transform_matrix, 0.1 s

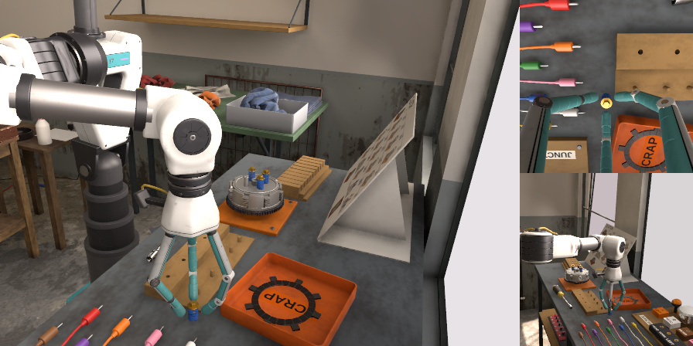R 556 -378 31, 0 0 -100, 44 90 0, 29, tips 0 -21 200, 18 11 199, -18 10 199. Base. Camera 848 -803 482, -37 84 -40, 91 42 4
matrix: -0.898 0.440 0.003 0.556 0.440 0.898 0.002 -0.378 -0.001 0.003 -1.000 0.031; gripper: 0.029; thumb: 0.000 -0.021 0.200; index: 0.018 0.011 0.199; middle: -0.018 0.010 0.199
base: 0.000 0.000 0.000

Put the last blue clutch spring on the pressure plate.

matrix: -0.898 0.440 0.003 0.556 0.440 0.898 0.003 -0.378 -0.002 0.004 -1.000 0.024; thumb: 0.000 -0.022 0.199
